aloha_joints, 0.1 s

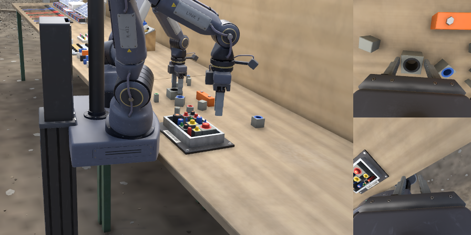R joints 18 -9 4 122 -21 63 13, 290 -321 1083, 0 0 -100, -30 -95 0, 33. L joints 27 33 -15 96 -12 39 -24, 397 477 895, 0 0 -100, 10 -99 0, 66. Torso joints 575. Base. Camera -195 -1515 1534, 27 90 -35, 96 -27 5
[0.478, 0.584, -0.253, 1.682, -0.207, 0.678, -0.426, 0.60, 0.305, -0.157, 0.073, 2.134, -0.367, 1.106, 0.227, 0.30, 0.575, 0.000, 0.000, 0.000]

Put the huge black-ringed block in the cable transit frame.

[0.477, 0.584, -0.254, 1.682, -0.207, 0.680, -0.425, 0.43, 0.305, -0.157, 0.073, 2.134, -0.368, 1.106, 0.227, 0.30, 0.575, 0.000, 0.000, 0.000]
